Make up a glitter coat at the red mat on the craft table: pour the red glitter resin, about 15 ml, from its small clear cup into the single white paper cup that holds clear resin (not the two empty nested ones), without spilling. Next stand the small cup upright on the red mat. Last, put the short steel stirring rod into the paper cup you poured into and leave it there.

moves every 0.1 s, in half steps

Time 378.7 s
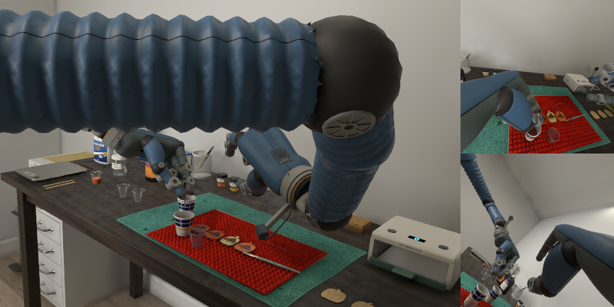C514 R508569499470545584462414533033t527534698i527616699m510570620r482565606e525504350 L474594527554570454435500424000t526439698i531415700m511429607r481433596e309521545

L497504498
L494512499
L494528499
L494540499502500501500
L494550499
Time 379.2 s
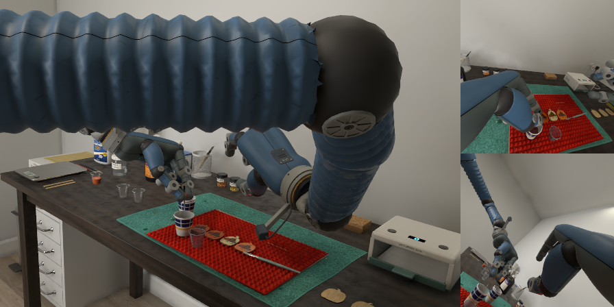C514 R508569499470545584462414533033t527534698i527616699m510570620r482565606e525504350 L474598527554571454435500424000t526439698i531415700m511429607r481434596e310523545

L497554498t502495499i500504498
L497546498r500499499
R496494500 L497532498t502494498i501505498m500500498r500499497
L497516498t502493498i501507498m500499496r500499496
Lt501495499i501505499m500499497r500499498
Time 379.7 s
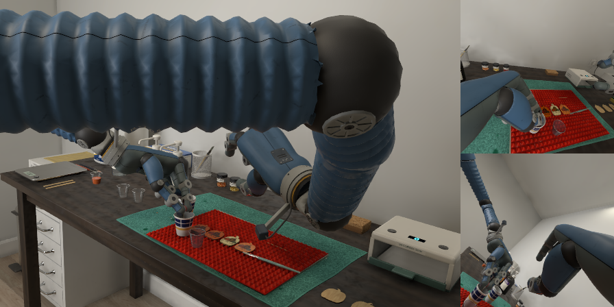C514 R508569499470545584462414533033t527534698i527616699m510570620r482565606e525503350 L474607527553571454435500424000t527438698i531415700m511429605r481433593e310529544

Lt500499500i500502500m500500501r500500501
Lt500501500i500499500m500501503r500501503
Lt500502500i500498499
Lt500503500i499496499
Lt500504500i499495500
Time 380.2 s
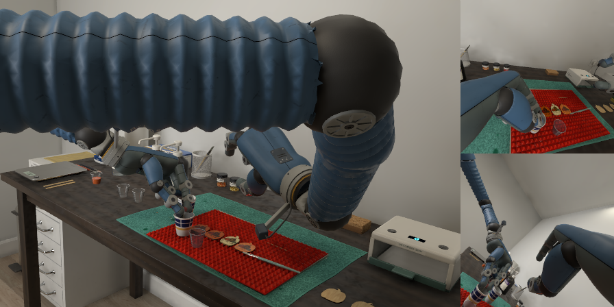C514 R508569499470545584462414533033t527534698i527616699m510570620r482565606e525503350 L474607527553571454435500424000t526441698i530413699m511429607r481433595e310529544

Lt500504500i499493501m500501505r500501505
Lm500501508r500502508
Lm500500508r500501508
Lm499499507r500501505
Lm499500504r500500503
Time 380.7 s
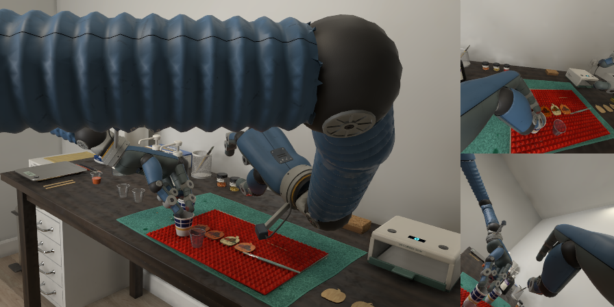C514 R508569499470545584462414533033t527534698i527616699m510570620r482565606e525503350 L474607527553571454435500424000t526444698i529406700m511430615r481435604e310529544

Li500499500m500500503
hold
hold
L496486500e509494500
L494472503t501502500i500499500e503486502
